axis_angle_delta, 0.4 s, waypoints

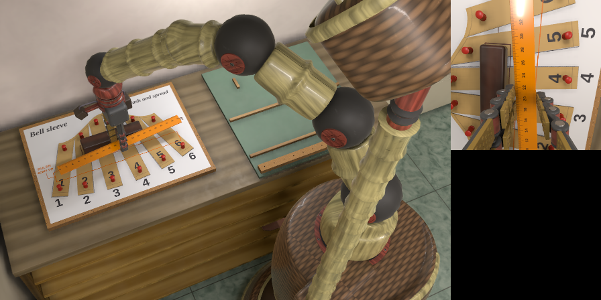R 637 263 86, 0 -1 -100, -98 18 0, 30. Base. Camera -182 636 1291, 42 -39 -82, -66 -75 3

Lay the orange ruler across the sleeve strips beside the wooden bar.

position: 0.3 1.6 -1.2; rotation: 0.03 -0.07 -1.00 6.3; gripper: 2.8
base: 0.0 0.0 0.0
